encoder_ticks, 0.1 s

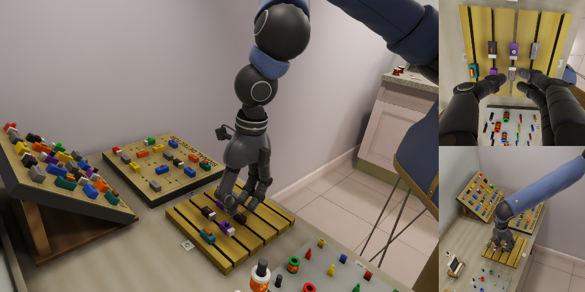R joints 118 4 -114 108 -61 20 -34, 634 154 853, 0 1 -100, -69 -73 -1, 21, tips 0 -22 177, 15 21 178, -15 21 178. Torso joints 525. Base. Camera 667 663 1261, 4 -88 -47, -99 -8 7
3395,2097,754,3271,1354,2281,1662,21,0,-22,177,15,21,178,-15,21,178,525,0,0,2048

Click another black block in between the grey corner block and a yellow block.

3385,2095,749,3272,1357,2269,1663,21,0,-22,176,15,21,178,-15,20,178,524,0,0,2048
